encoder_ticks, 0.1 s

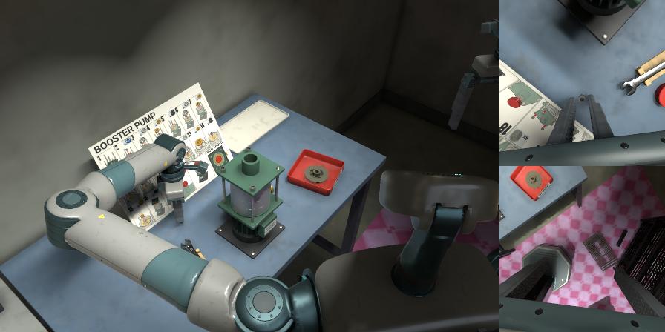R joints 148 55 -114 107 -53 105 -130, 455 -344 419, 1 0 -100, 0 -100 0, 128. L joints 97 58 -109 99 -89 77 -48, 596 399 35, 0 0 -100, -100 -3 0, 24. Torso joints 615. Base. Camera -313 318 1088, 71 -10 -69, -14 -99 0
3727,2675,754,3268,1443,3238,570,128,3148,2707,811,3174,1041,2918,1500,24,615,0,0,2048

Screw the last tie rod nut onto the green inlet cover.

3726,2675,754,3268,1443,3238,570,128,3145,2708,810,3176,1036,2912,1508,24,615,0,0,2048
